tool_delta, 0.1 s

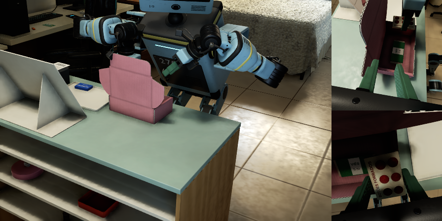R -142 620 1514, -1 100 1, -90 -1 44, 54. L 29 517 1374, -65 72 27, 50 14 85, 30. Base. Camera 726, 1 44 90, 100 -3 0

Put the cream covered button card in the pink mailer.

R507450501501500505489 L500500500
